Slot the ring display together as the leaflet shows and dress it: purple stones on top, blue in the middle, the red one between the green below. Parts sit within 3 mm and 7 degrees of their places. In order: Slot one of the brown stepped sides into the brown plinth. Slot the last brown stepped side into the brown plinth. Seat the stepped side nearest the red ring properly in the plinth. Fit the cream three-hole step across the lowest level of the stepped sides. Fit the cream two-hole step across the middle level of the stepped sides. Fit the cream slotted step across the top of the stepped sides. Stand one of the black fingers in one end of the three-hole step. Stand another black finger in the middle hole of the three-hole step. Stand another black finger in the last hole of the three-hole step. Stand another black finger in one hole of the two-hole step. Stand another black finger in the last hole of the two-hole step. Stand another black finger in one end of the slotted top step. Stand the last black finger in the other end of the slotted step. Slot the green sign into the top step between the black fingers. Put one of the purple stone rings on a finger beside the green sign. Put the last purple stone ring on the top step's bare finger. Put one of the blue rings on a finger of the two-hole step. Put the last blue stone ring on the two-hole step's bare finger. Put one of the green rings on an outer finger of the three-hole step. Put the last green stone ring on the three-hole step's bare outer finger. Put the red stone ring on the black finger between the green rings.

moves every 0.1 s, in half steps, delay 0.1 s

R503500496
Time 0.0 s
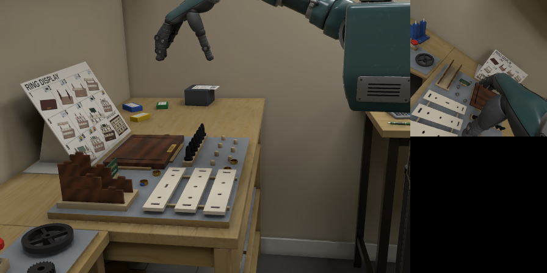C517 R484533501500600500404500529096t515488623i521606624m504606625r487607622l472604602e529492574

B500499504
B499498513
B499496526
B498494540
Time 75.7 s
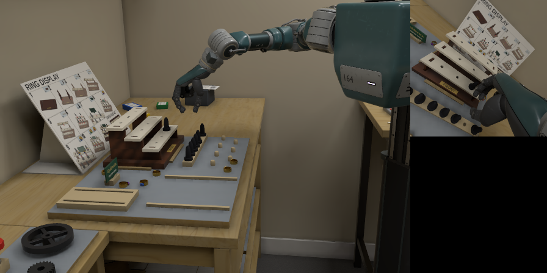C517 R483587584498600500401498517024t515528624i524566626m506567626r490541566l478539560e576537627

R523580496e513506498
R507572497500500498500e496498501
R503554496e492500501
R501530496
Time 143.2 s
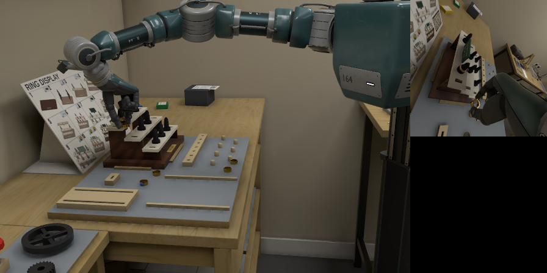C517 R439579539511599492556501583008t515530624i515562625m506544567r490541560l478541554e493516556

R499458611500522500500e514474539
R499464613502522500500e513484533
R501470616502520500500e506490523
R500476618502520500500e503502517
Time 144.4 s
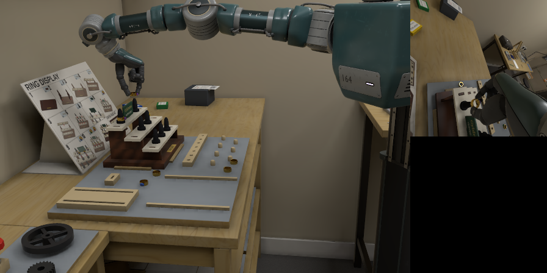C517 R437571592508599488580501560008t515530624i515562625m506544567r490541560l478541554e495516568

hold
hold
R509498497
R511498498500500498500
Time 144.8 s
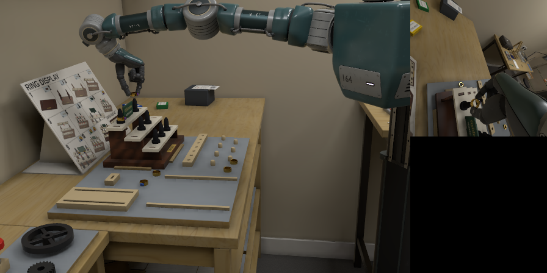C517 R437571592508599488580501560008t515530625i515563625m506544567r490541560l478541554e495516567

R511498498
hold
hold
hold
R509506497
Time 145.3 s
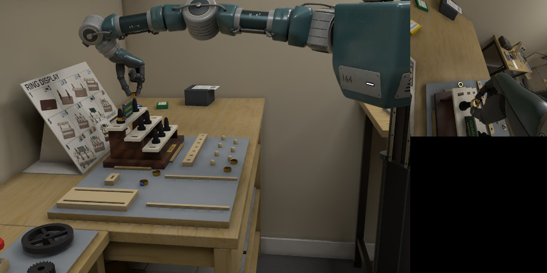C517 R438571592509599488580500560008t515530625i515563625m506544567r490541560l478541554e495516567

R509514497498500500500
R508524499
R506530499
R506534499
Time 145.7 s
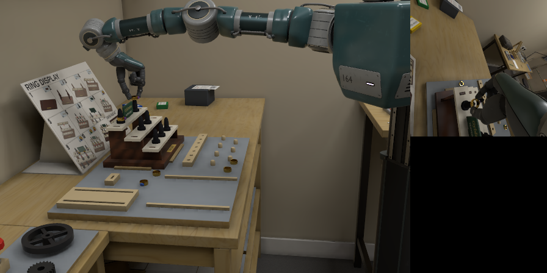C517 R438575592509599487580500560008t515530625i515563625m506544567r490541560l478541554e495518567

R507534497
R509526497
R511518498
hold
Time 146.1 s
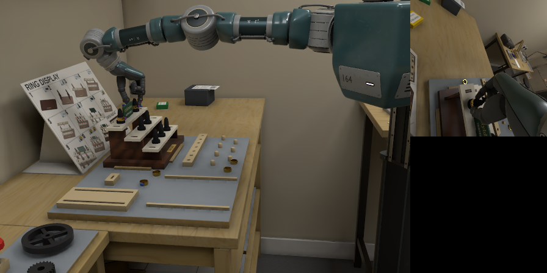C517 R437581592509599487580500560008t515530625i515563625m506544567r490541560l478541554e494523566

hold
hold
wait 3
R511498498
hold
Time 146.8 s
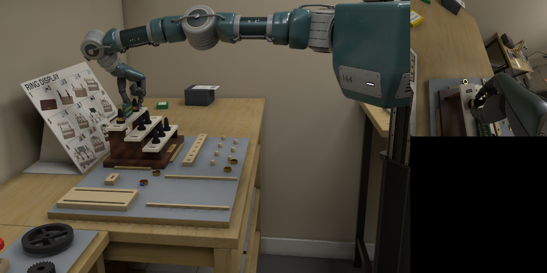C517 R438582592509599487580500560008t515530625i515563625m506544567r490541560l478541554e494523566

hold
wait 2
Rt501503499i500497499
Rt500499500i500499500
R509496497i500501500e497522493
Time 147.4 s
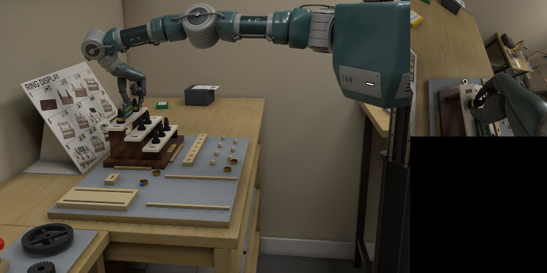C517 R438582592509599487580500560008t515530625i515563625m506544567r490541560l478541554e495522567

Rt500499500i500502500e497520491
Rt500498500i500503500
Rt500497500i500503500
R509498497t500496500i500504500m500500502r500500502l500500502
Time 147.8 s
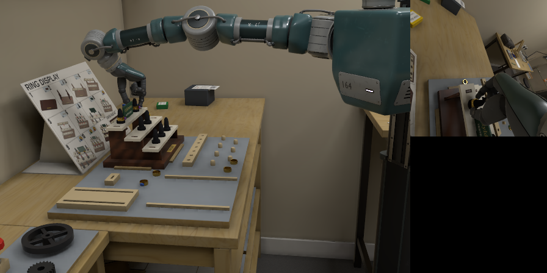C517 R438582592509599488580500560011t515528625i515565626m506544567r490541560l478541554e495524567

Rm500501503r500499504
Rm500501504r500499504
Rm500501503l500500502
R509482497r500500502e496502501
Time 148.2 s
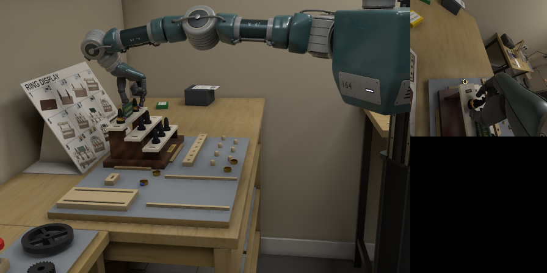C517 R438582592509599487580500560017t515524625i515569626m506544570r490540564l478541556e495523567

R509452497m500500502e496482499
R517438495500502500500t500501500l501498502e506450513
R531448485e518436540
R542462479500502500500m500499501l500499501e531442558
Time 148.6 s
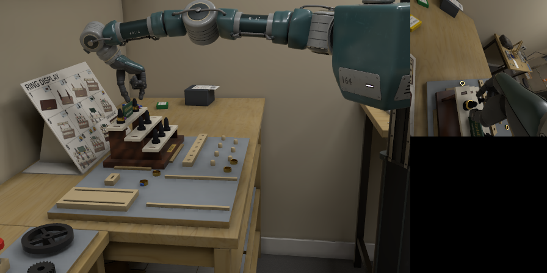C517 R438574592509599487580500560017t515524625i515569626m506544573r490540566l478540558e496518568

R558478469500504500500e539460571
R572490459500506500500e546466575
R586500450500506500500m500500501e550482577
R593506443500506500500e547496571
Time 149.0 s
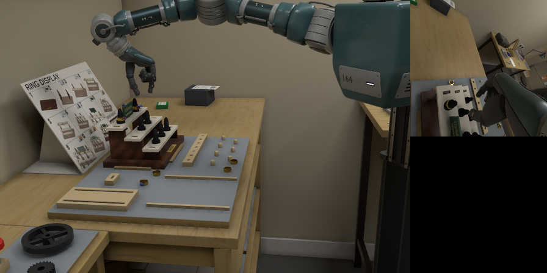C517 R448570586509599488581500558016t515525625i515569626m507543574r490540566l478539559e504506583

R597512441500506500500
R597516441500506500500
R597520441498506498500
R595524443498506498500e528528539
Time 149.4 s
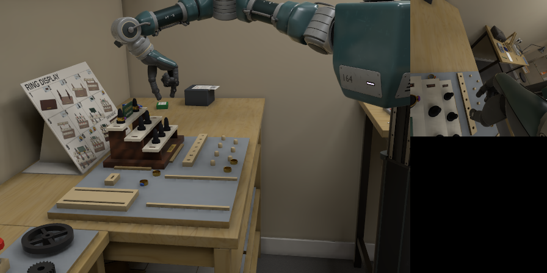C517 R467572574507599488583501555016t515525625i515569626m507543574r490540566l478539559e514506597

R595528443498506498500
R593532445498506498500
R593536445498508498500
R591542444500508498500e509532516
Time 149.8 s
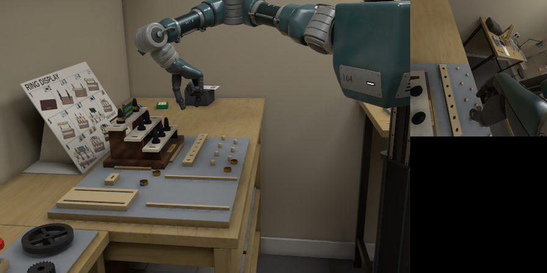C517 R485577563507599488585501552016t515525625i515569626m507543574r490540566l478539559e519511604

R588548448500506500500
R586556450498506498500e501532506
R577566454498506498500e492530497
R563580462498506498500e489536496
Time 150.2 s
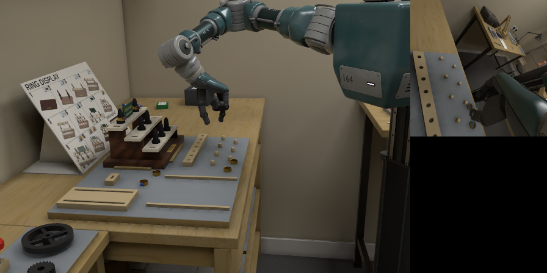C517 R502587552506599488588501548016t515525625i515569626m507543574r490540566l478539559e521516606

R543582473498506500500e484536487
R525576486e486532487
R511554496e493528495
R504526499
